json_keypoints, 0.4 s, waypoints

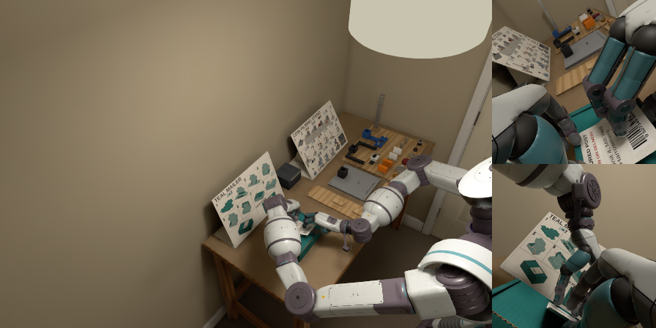R 672 69 96, 61 12 -79, 77 15 62, 17, tips 22 40 154, 30 77 155, 6 77 154. L 771 80 77, 0 0 -100, -24 97 0, 24, tips 23 -35 153, 30 -80 154, 6 -81 154. Base. Camera 35 973 1493, 56 -49 -66, -71 -70 -8
{"right": {"points": [599.6, 55.3, 190.3, 658.2, 66.7, 84.6, 686.4, 72.3, 107.1], "thumb": [22.4, 40.2, 153.5], "index": [30.1, 77.0, 154.6], "middle": [5.5, 77.4, 154.0]}, "left": {"points": [770.9, 80.4, 196.6, 765.7, 101.9, 76.6, 776.3, 58.8, 76.6], "thumb": [23.2, -35.3, 153.1], "index": [29.5, -79.6, 154.4], "middle": [5.8, -80.6, 154.2]}, "base": [0.0, 0.0, 0.000]}

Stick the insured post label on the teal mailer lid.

{"right": {"points": [561.1, 48.5, 242.6, 612.0, 58.1, 132.8, 642.3, 64.1, 153.8], "thumb": [21.4, 39.1, 152.5], "middle": [5.6, 76.6, 154.0]}, "left": {"points": [755.7, 79.5, 208.0, 750.7, 101.9, 87.9, 761.7, 56.6, 88.0], "thumb": [19.4, -33.1, 153.3], "index": [29.4, -80.0, 154.5], "middle": [5.7, -80.7, 154.9]}}
